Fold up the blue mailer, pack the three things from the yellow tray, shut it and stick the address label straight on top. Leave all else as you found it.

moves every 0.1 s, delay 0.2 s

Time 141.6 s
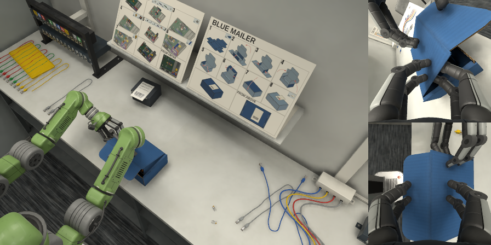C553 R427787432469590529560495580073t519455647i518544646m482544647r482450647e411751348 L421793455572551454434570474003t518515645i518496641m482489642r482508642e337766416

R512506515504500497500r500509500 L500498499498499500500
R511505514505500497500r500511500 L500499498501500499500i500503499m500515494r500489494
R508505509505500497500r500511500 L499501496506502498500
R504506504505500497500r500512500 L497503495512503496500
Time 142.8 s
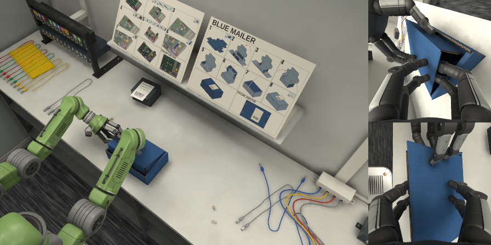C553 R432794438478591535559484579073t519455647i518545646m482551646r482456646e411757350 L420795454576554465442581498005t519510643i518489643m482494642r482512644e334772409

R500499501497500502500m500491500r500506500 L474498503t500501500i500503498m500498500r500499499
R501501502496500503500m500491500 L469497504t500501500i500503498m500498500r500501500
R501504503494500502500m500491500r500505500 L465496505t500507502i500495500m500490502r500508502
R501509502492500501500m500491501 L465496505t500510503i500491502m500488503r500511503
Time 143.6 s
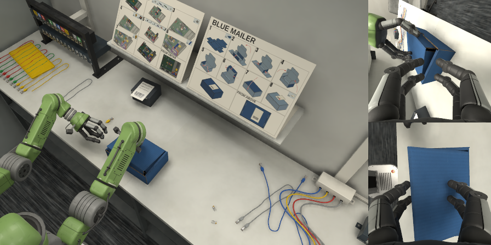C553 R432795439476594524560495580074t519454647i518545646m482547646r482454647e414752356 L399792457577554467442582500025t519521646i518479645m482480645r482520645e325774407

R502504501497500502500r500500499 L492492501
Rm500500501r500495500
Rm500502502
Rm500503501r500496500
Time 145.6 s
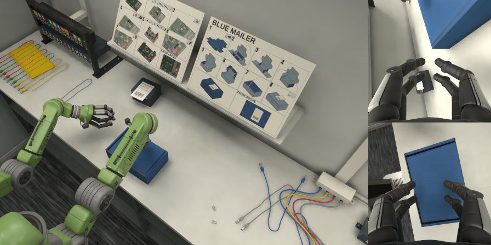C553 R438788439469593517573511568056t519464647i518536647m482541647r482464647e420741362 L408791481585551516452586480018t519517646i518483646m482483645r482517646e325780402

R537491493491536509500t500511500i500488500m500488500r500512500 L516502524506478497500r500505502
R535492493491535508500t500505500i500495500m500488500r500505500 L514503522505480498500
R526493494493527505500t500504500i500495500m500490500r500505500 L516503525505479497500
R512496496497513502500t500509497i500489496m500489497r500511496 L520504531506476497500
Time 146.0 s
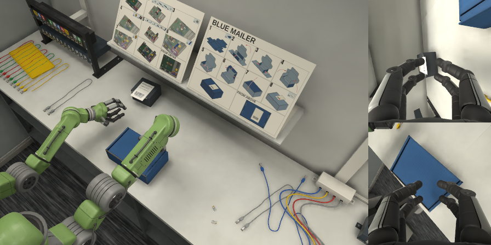C553 R457782436467592522594531513028t519478647i518523647m482528647r482477647e430734362 L417794497572544554467590472021t519519646i518482647m482482646r482518646e330782400

Rt500501500i500498500m500498500r500502500 L522504532506475497500
Rm500499500 L516501520505483498500
Re504524506 L506498507e512502505
Ri500502501r500498501 L500498500501498499500
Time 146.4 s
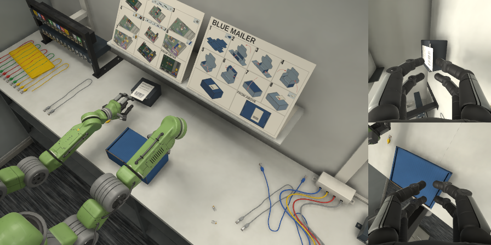C553 R464781435468591525592536488014t519485646i518515645m482517646r482485645e434732361 L426796511550536579481593470022t519519646i518481647m482482646r482519647e341779404

R497498499
hold
hold
hold
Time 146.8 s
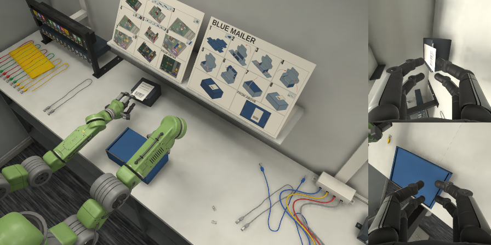C553 R464780435468591525593536488020t519482647i518518647m482518646r482482647e433732361 L427795512547534581483594471022t519519646i518481647m482482646r482519647e344780405

L498500500
hold
hold
hold
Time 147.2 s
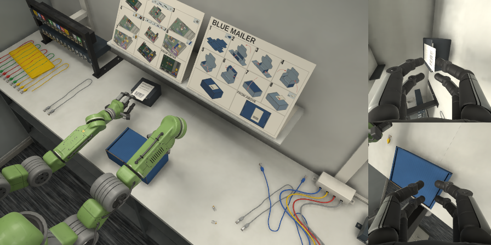C553 R464781435468591525593536488020t519482647i518518647m482518646r482482647e434732361 L427796512547534581483594471022t519519646i518481647m482482646r482519647e344780405

hold
hold
L502510506503500499500t500499500i500502500m500501500r500498500
L505519513505500497500t500496499i500507498m500506499r500493498
L506519516506500496500t500498500i500501500m500501500r500498500
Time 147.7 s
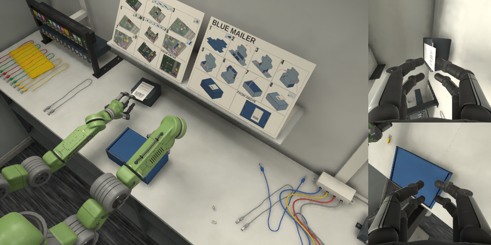C553 R464781435468591525593536488020t519482647i518518647m482518646r482482647e434732361 L426796512547534581483594471022t519519646i518481647m482482646r482519647e344780405

L507513516506500496500t500498499i500504499m500503499r500496499
L508508516505500497500t500496499i500505498m500505498r500495498
L508503514504500498500t499500500i500501500m500501500r500499500
L505500509t500497500i500504499m500504499r500495499
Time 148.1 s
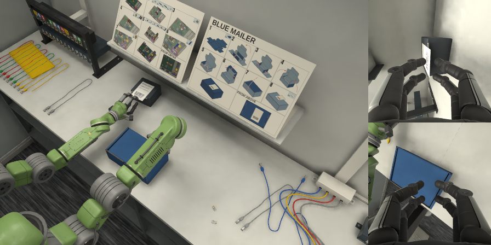C553 R464781435468591525593536488020t519482647i518518647m482518646r482482647e434732361 L429802518548526584487596477016t519517646i518485646m482484646r482515646e347780410

L502499503t500501501i500496502m500497502r500504502
L500499500t500501501
L499499499
hold
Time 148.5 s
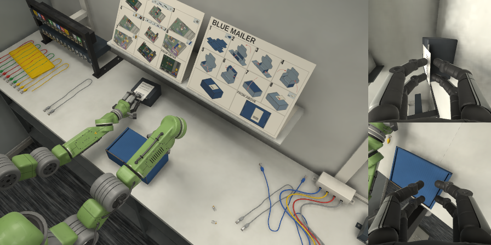C553 R464781435468591525593536488020t519482647i518518647m482518646r482482647e433732361 L432804524549521585489598482010t519514646i518488645m482487645r482512645e350777414

Lt500497500i500503500m500503500r500497500
Lt500495500i500505500m500505500r500495500
Lt500495500i500505500m500505500r500494500
Lt500495500i500505500m500505500r500494500
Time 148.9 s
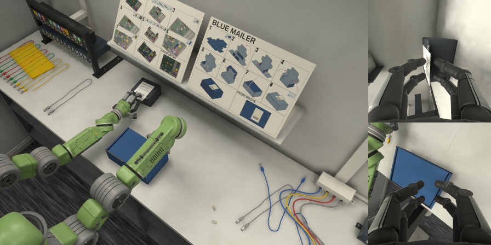C553 R464781435468591525593536488020t519482647i518518647m482518646r482482647e433732361 L432804524549521585489598482013t518515647i518485647m482486647r482515647e350777414

Lt500495500i500506500m500505500r500494500
Lt500495500i500506500m500505500r500494500
L498498499t500495500i500506500m500506500
L498494499t500498498i500505497m500505497r500495497
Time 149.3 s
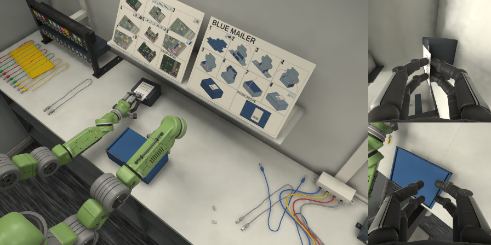C553 R464781435468591525593536488020t519482647i518518647m482518646r482482647e433732361 L432804524549521585489598482001t518508647i518491647m482491647r482508647e350777414

L498488500t500497498i500507496m500507496r500494496
L498481499m500506496
L498474498i500505497
L498469497i500504498m500505498
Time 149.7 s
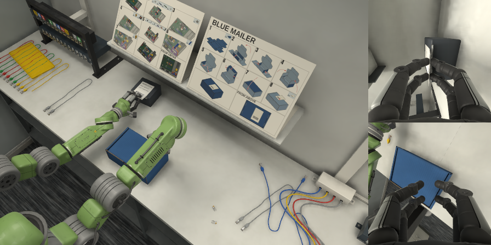C553 R464781435468591525593536488020t519482647i518518647m482518646r482482647e434732361 L433801524549521585489598481000t518507646i518493646m482493646r482507647e350776414

L498466497t500497498
L497467496r500495498
L497470496
L498482498
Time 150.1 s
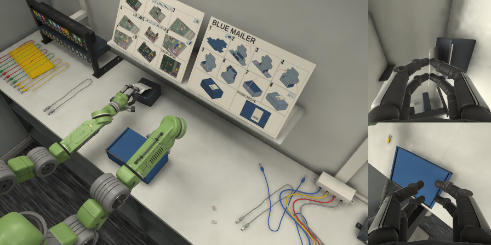C553 R464780435468591525593536488020t519482647i518518647m482518646r482482647e433732361 L432788523549521585489598482000t518507646i518493646m482493646r482506646e349775413

L499493499
hold
hold
hold
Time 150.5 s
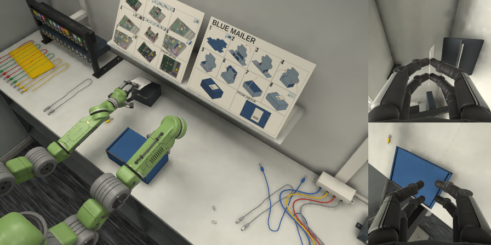C553 R464781435468591525593536488020t519482647i518518647m482518646r482482647e434732361 L431782523549521585489598481000t518507646i518493646m482493646r482506646e349774412

hold
L499498499
L498498499
hold
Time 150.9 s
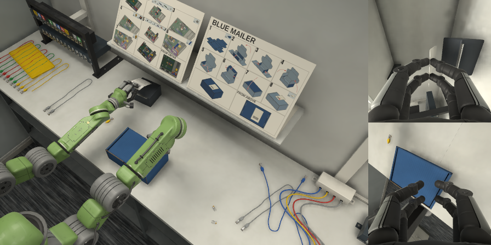C553 R464781435468591525593536488020t519482647i518518647m482518646r482482647e433732361 L432782523549521585489598482000t518507646i518493646m482493646r482506646e349774412

hold
hold
L501499474500501500500
L503500448500502500500
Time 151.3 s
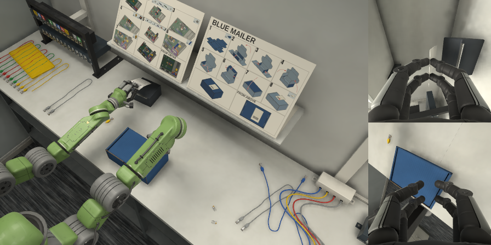C553 R464781435468591525593536488020t519482647i518518647m482518646r482482647e433732361 L431782523549521585489598482000t518507646i518493646m482493646r482506646e349774412

L503501437
L503499438501501499500
L503501439501502499500
L503502440
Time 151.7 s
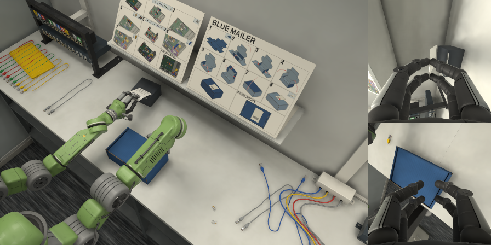C553 R464780435468591525593536488020t519482647i518518647m482518646r482482647e434732361 L433782502551521584489598482000t518507646i518493646m482493646r482506646e344781401

L503502440500501500500
L504500439500502500500
L504501439
L503501439500502500500
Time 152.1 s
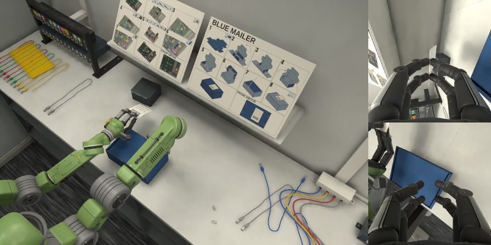C553 R464781435468591525592536488020t519482647i518518647m482518646r482482647e434732361 L434783476553521582489598482000t518507646i518493646m482493646r482506646e337787387

L503501439
L503501439500501500500
L503501439500502500500
L503501443
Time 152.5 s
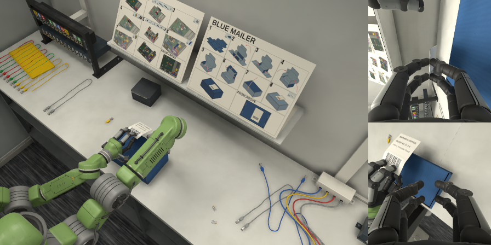C553 R464781435468591525593536488020t519482647i518518647m482518646r482482647e434732361 L436784450555521581488598482000t518507646i518493646m482493646r482506646e331790378

L502500464
L500499487
hold
hold
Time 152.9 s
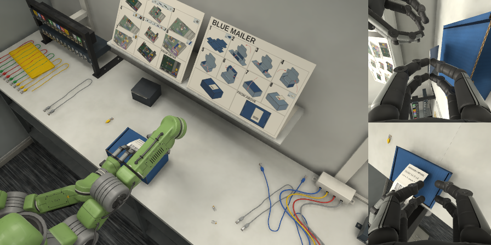C553 R464780435468591525593536488020t519482647i518518647m482518646r482482647e434732361 L437784431556521580488598482000t518507646i518493646m482493646r482506646e328791373

hold
L499499499
L499503499499500501500
L499510499497500502500
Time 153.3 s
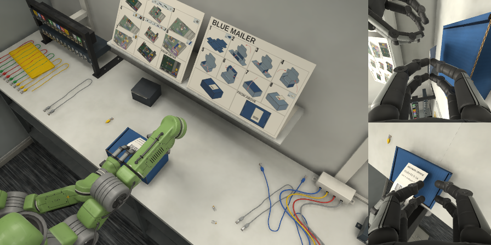C553 R464781435468591525593536488020t519482647i518518647m482518646r482482647e434732361 L437784431556521580488598482000t518507646i518493646m482493646r482506646e328791373

L499514500495500503500
L499514501493500505500
R489502507499505503500 L500512500492500506500
R473508521497513509500 L500510500492500506500
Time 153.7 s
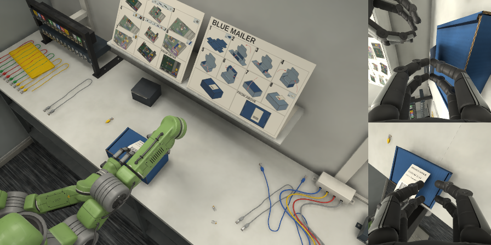C553 R464781435468591525593536488020t519482647i518518647m482518646r482482647e434732361 L437789431555528579484596477000t518507646i518493646m482493646r482506646e328791373

R463514528497518512500 L499509500491500506500
R464516526497517511500 L499508501490500506500
R472517519498513509500 L499506501488500507500
R482517512499509506500 L500503501487500508500
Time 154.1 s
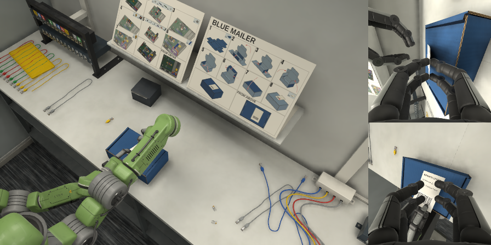C553 R455784443462588527585545472020t519482647i518518647m482518646r482482647e431734364 L437794431552540575477591467000t518507646i518493646m482493646r482506646e331790374

R489519505500505504500 L501501501490500507500
R494521499 L500500500495500504500
R497519498 Li500503499
R499516498
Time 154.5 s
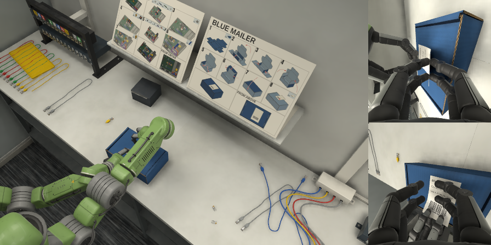C553 R446793449457585531575553459020t519482647i518518647m482518646r482482647e428739366 L437796431547558567467581452000t518507646i518493646m482493646r482506646e336786376

R499512499
R498511499
R497511499m500507503
Ri500506502m500510504
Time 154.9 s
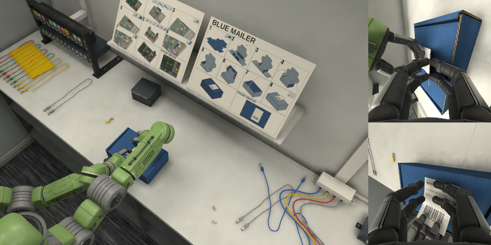C553 R446798448457585532575553460016t519482647i518514645m482512644r482482647e428742365 L437796431546559566466581452000t518507646i518493646m482493646r482506646e337786376

Ri500508503m500512505
R497508499i500510504m500514506
Ri500511504m500516507
Ri500512504m500518507
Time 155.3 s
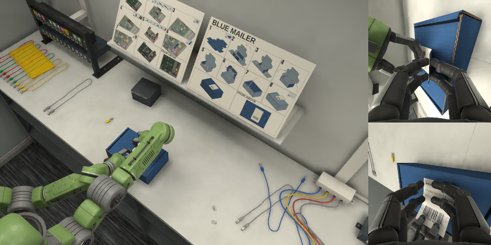C553 R446799448458585532575552460014t519482647i518512644m482510643r482482647e428742366 L437796431546559566466581452000t518507646i518493646m482493646r482506646e337786376

Ri500513504m500519507
Ri500514504m500521507 L500497500t500498499i500502499m500502499r500497499
Ri500515504m500522507 L500496501499500501500t499500500i500501500m500500499r500499500
Ri500515504m500523506 L501496502496500503500t500501500i500499500m500499500r500501500
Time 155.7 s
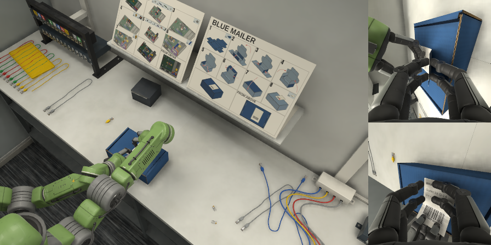C553 R446798449458585532575552460015t519482647i518513645m482511644r482482647e428742366 L437797431546559566466581452000t518507646i518493646m482493646r482506646e337786376

Ri500516504m500524506 L501496503492500505500t500502500i500498500m500498500r500502500
Rm500525506 L501497503488500508500t500500499i500499500m500499500r500500499
Ri500516504m500526506 L502498503486500510500t500500499i500498500m500499500r500500499
Ri500516504m500527506 L501499503485500510500t500506500i500493500m500493500r500507499
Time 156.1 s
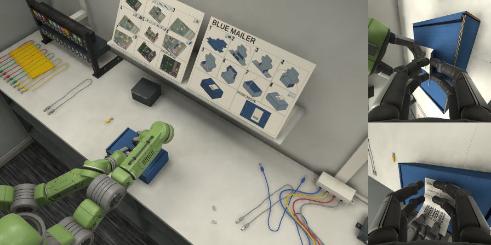C553 R446798449458585532575552460017t519482647i518515646m482513645r482482647e428742366 L438795432543567561462574445001t518509646i518492646m482492646r482509647e341783377

Ri500517504m500528506 L500500501486500509500t500508500i500492500r500509499
Rm500528505 L500500500487500509500t500509501r500510500
R499512498m500529505 L499500499489500508500t500507501m500497501r500506500
Ri500517504m500530505 L498499497491500506500
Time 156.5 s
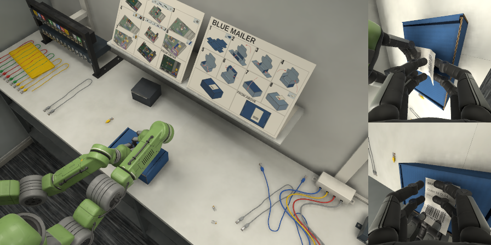C553 R446798449458585532575553460018t519482647i518516646m482513646r482482647e428742366 L438796432532583545453556432013t518515646i518486646m482486646r482515646e350776383

R499512498500500500500i500518504m500531505 L497500496492500505500t500498499i500504499m500503499r500497499
Rm500532505 L496499494495500504500t500492497i500511496m500510496r500490496
Ri500519504m500533505 L495498492t500488495i500517493m500516493r500484493
Rm500534505 L494497492t500492497i500512495m500512495r500489495
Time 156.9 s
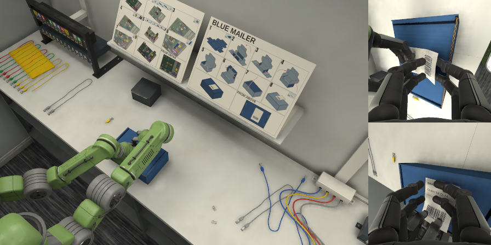C553 R446798449458585532575552459018t519482647i518516646m482514646r482482647e428742366 L437797432524591534448542425015t518516646i518486646m482486646r482515646e355770386

Rm500534504 L495497492499500500500t500505503i500491503m500492503r500509502
Ri500519503m500535504 L495498492t500508504i500490504m500490504r500511502
Rm500535504 Lt500509504i500489504m500489504r500513502
Rm500535504 Lt500503501i500495502m500495502r500514502
